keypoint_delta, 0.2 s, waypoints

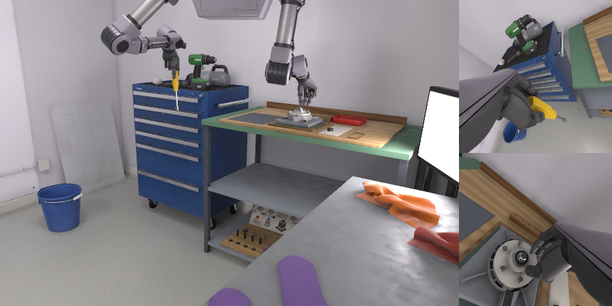R 375 276 1811, 0 100 0, 62 0 79, 30, tips 16 26 125, 22 69 125, 5 73 127, -11 40 66, -27 38 60. L -273 155 1867, 0 100 0, -4 0 -100, 20, tips 14 -28 124, 22 -63 125, 5 -63 125, -12 -43 56, -28 -40 50. Base. Camera 1243, 0 29 96, 100 -1 0

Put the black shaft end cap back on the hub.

R529496463495500489505500513t499493500i501506500m500503498r500500500l500500501 L500500500501500514500500484t506463483i498522491m500515493r500500500l500500500 B500500500
